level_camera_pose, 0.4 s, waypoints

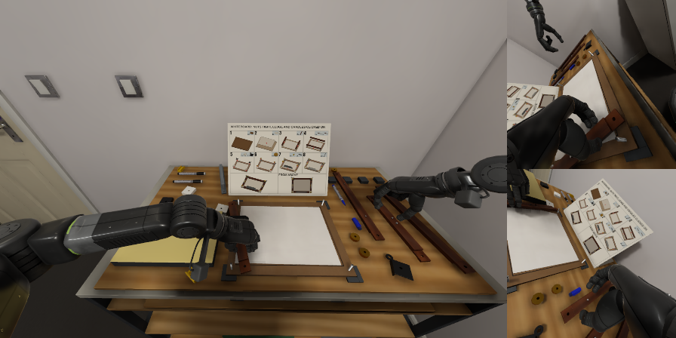R 396 385 327, 0 100 0, -57 0 82, 40, tips 15 19 125, 24 74 126, 7 75 125, -10 40 66, -22 39 60. L -32 481 267, -2 98 17, -98 1 -18, 24, tips 15 -25 125, 23 -65 125, 6 -64 125, -10 -41 62, -21 -40 56. Base. Head 0 30. Camera 530, 0 59 81, 100 0 0
R599596332500600500443500582040t500500500i500500500m500500500r500500500l500500500 L492620317498598517402501482024t500500500i500500500m500500500r500500500l500500500 B500500500 E500500

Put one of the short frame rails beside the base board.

Rl501499500 L492623317498598518402501482032t500504499i500493500m500492500r500500502l500501503 E499500
